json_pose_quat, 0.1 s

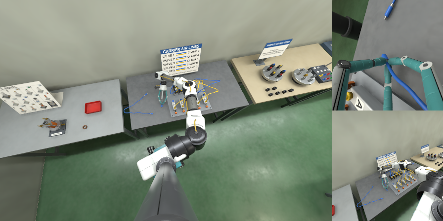R 492 -227 44, -60 40 -70, 58 -38 -72, 3, tips 0 -10 199, 6 4 200, -5 4 199. Base. Head -28 69. Camera 27 -35 1140, 32 -16 -93, -46 -89 0
{"arm": {"position": [0.492, -0.227, 0.044], "rotation": [0.344, -0.811, -0.436, 0.182], "gripper": 0.003, "thumb": [0.000, -0.010, 0.199], "index": [0.006, 0.004, 0.200], "middle": [-0.005, 0.004, 0.199]}, "base": [0.000, 0.000, 0.000], "head": [-0.482, 1.200]}

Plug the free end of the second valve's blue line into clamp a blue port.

{"arm": {"position": [0.492, -0.226, 0.052], "rotation": [0.345, -0.811, -0.435, 0.183], "gripper": 0.006, "thumb": [0.000, 0.004, 0.194], "index": [-0.011, -0.006, 0.192], "middle": [0.010, -0.006, 0.192]}}
